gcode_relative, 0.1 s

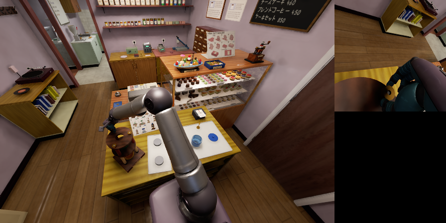R 593 360 324, 0 0 -100, 69 72 0, 11, tips 14 28 124, 16 65 125, 6 44 70, -10 41 62, -21 39 56. Base. Camera 21 130 979, 68 -22 -70, -30 -95 0

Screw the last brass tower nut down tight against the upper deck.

G91 G1 X0.4 Y-0.1 Z-0.2 A0.1 B-0.1 C-7.7 S0.0
M100 (middle) 0.0 0.1 -1.5
M100 (ring) 0.0 0.0 -1.4
